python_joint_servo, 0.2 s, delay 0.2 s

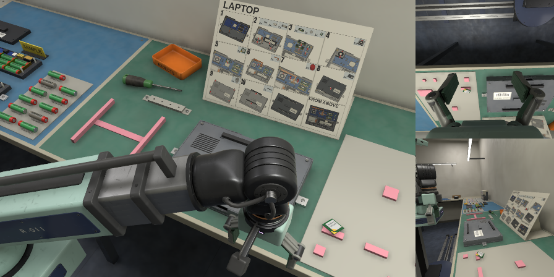R joints 67 106 47 47 0 -106 -67, 258 -491 171, 0 0 -100, 0 100 0, 96. Torso joints 577. Base. Camera -52 -588 820, 57 35 -74, 47 -88 -6
arm.servo_j([1.169, 1.858, 0.047, 0.047, 0.000, -1.858, -1.169])
arm.gripper.move(0.096)
torso.move(0.577)
base.move(0.000, 0.000, 0.000)

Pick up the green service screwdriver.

base.move(0.001, 0.077, 0.002)
